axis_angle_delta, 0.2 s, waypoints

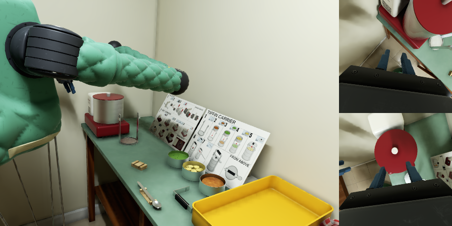R 756 257 1216, 25 39 -89, 85 -52 1, 56. L 589 421 1134, 40 3 -91, 9 -100 0, 32. Base. Camera -311 -850 1442, 82 51 -27, 54 -84 7

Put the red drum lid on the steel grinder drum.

right position: 0.0 -0.2 0.1
left position: 0.0 -0.1 0.0
base: 0.0 0.0 0.0
